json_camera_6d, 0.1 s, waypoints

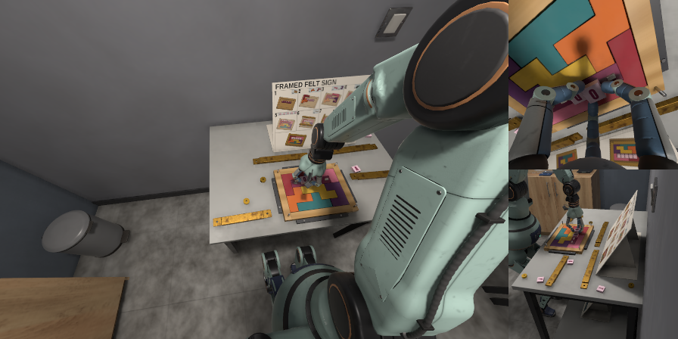R 207 39 691, 0 52 85, -62 -67 41, 30, tips 0 -23 146, 19 11 146, -22 12 146. Base. Camera 656, 0 -53 -85
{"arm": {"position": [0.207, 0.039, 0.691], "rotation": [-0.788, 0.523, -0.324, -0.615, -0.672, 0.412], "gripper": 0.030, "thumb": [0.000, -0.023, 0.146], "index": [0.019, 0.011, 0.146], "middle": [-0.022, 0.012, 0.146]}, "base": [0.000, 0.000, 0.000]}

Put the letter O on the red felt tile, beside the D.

{"arm": {"position": [0.207, 0.040, 0.693], "rotation": [-0.794, 0.517, -0.320, -0.608, -0.675, 0.418], "gripper": 0.015, "thumb": [0.000, -0.017, 0.144], "index": [0.015, 0.009, 0.144], "middle": [-0.015, 0.005, 0.143]}, "base": [0.001, 0.000, 0.000]}
